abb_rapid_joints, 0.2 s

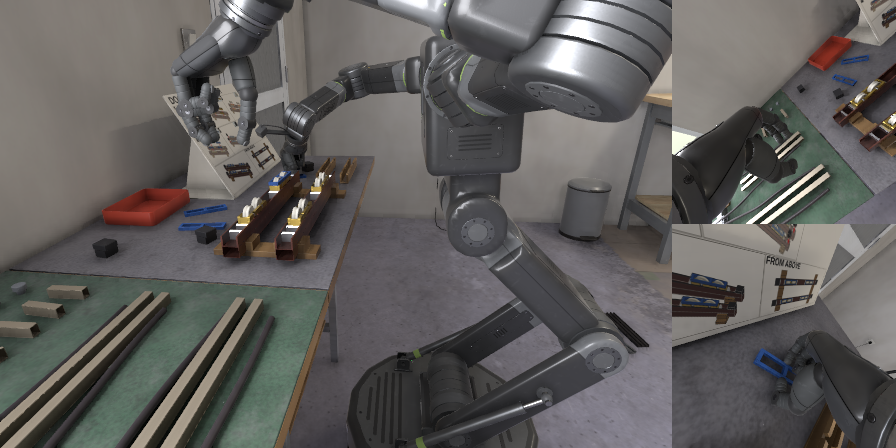R joints 88 45 -102 112 52 -101 132, 458 -259 845, 0 0 -100, 47 -88 0, 12, tips 17 27 106, 18 64 107, 6 43 73, -10 40 65, -22 39 59. L joints 56 103 -26 122 102 -72 16, 350 400 1105, 0 -1 -100, -98 18 -1, 33, tips 15 -23 124, 24 -71 125, 6 -71 125, -10 -40 66, -22 -39 60. Torso joints 266. Base. Camera 125 901 1196, 15 -91 -38, -99 -15 -3
T_ROB_R: MoveAbsJ [87.7,45.0,-102.4,112.4,51.8,-101.2,131.5], vmax, fine, tool0;
T_ROB_R: g_MoveTo 11.5;
T_ROB_R: Set_thumb [17.0,27.0,106.3];
T_ROB_R: Set_index [17.7,63.8,107.2];
T_ROB_R: Set_middle [6.1,43.3,73.5];
T_ROB_R: Set_ring [-10.0,40.2,65.2];
T_ROB_R: Set_little [-21.6,38.8,59.1];
T_ROB_L: MoveAbsJ [56.5,103.3,-26.4,121.6,102.0,-72.2,16.4], vmax, fine, tool0;
T_ROB_L: g_MoveTo 33.4;
T_ROB_L: Set_thumb [15.1,-22.6,124.2];
T_ROB_L: Set_index [24.1,-71.2,125.4];
T_ROB_L: Set_middle [6.2,-70.9,125.1];
T_ROB_L: Set_ring [-10.2,-39.9,66.0];
T_ROB_L: Set_little [-21.7,-38.7,59.7];
Set_torso [266.0];
Set_base [0.0,0.0,0.0];

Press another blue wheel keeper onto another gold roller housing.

T_ROB_R: MoveAbsJ [87.8,45.0,-102.4,112.4,52.0,-101.2,131.5], vmax, fine, tool0;
T_ROB_R: g_MoveTo 0.0;
T_ROB_R: Set_thumb [17.4,30.9,105.2];
T_ROB_R: Set_index [18.6,59.9,106.5];
T_ROB_R: Set_middle [6.1,43.3,71.0];
T_ROB_R: Set_ring [-10.0,40.2,62.7];
T_ROB_R: Set_little [-20.4,38.8,56.5];
T_ROB_L: MoveAbsJ [56.4,103.3,-26.4,121.6,102.0,-72.3,16.4], vmax, fine, tool0;
T_ROB_L: g_MoveTo 33.7;
T_ROB_L: Set_thumb [14.9,-22.0,124.3];
T_ROB_L: Set_index [24.1,-71.1,125.4];
T_ROB_L: Set_middle [6.3,-71.6,125.3];
T_ROB_L: Set_ring [-10.3,-39.9,66.0];
T_ROB_L: Set_little [-21.4,-38.6,59.7];
